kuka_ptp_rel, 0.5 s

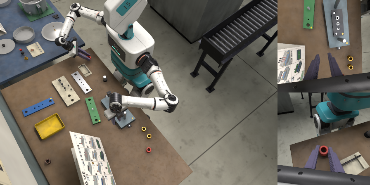R joints 63 70 -77 112 -62 97 -110, 245 -260 32, -59 33 -73, 49 87 0, 31. L joints 124 72 -107 107 -76 101 -55, 401 380 182, 0 0 -100, -100 -1 0, 29. Torso joints 354. Base. Camera 693 858 1453, -35 -38 -86, -80 59 7

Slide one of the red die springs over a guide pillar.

R: PTP_REL {A1 1.45, A2 0.58, A3 1.44, A4 1.04, A5 1.86, A6 1.80, A7 1.68}
R: GRIP(19.2)
